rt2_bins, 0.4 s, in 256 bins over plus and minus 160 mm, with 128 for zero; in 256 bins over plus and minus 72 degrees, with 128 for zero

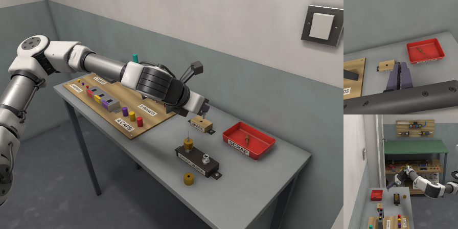R 789 -101 151, 76 0 -65, 1 -100 1, 5. Base. Camera 314 -517 566, 53 63 -57, 74 -67 -5

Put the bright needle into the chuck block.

0 86 84 118 128 128 147 255 128 128 128
